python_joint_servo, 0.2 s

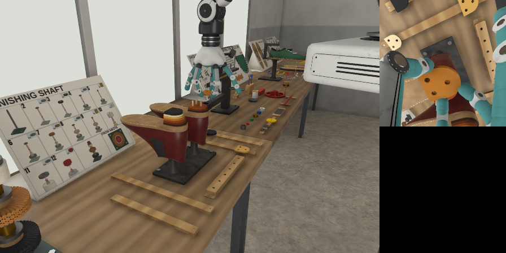R joints -16 32 114 0 33 -104, 520 135 236, 1 0 -100, -51 86 -1, 48, tips 0 -32 146, 94 -31 143, 18 25 146, -20 27 146, -90 -29 145. Torso joints 836. Camera -109 771 464, 70 -61 -37, -66 -75 -1
arm.servo_j([-0.285, 0.554, 1.998, -0.007, 0.581, -1.811])
arm.gripper.move(0.048)
arm.move_thumb(0.000, -0.032, 0.146)
arm.move_index(0.094, -0.031, 0.143)
arm.move_middle(0.018, 0.025, 0.146)
arm.move_ring(-0.020, 0.027, 0.146)
arm.move_little(-0.090, -0.029, 0.145)
torso.move(0.836)

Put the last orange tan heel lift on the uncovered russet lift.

arm.servo_j([-0.351, 0.598, 1.939, 0.006, 0.596, -1.730])
arm.gripper.move(0.034)
arm.move_thumb(0.000, -0.023, 0.143)
arm.move_index(0.093, -0.031, 0.144)
arm.move_middle(0.014, 0.020, 0.144)
arm.move_ring(-0.016, 0.019, 0.143)
arm.move_little(-0.089, -0.029, 0.145)
